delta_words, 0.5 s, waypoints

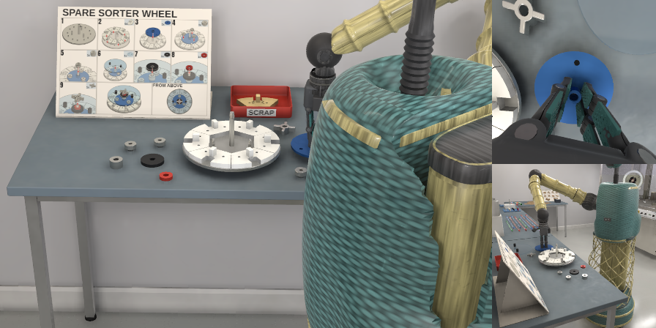R 199 914 1841, 0 100 0, 98 0 -20, 20. Base. Camera 958, 1 47 88, 100 -2 0

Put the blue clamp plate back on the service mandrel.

R left 26 up 111 near 3 tipaway 0 close 20 B500500500
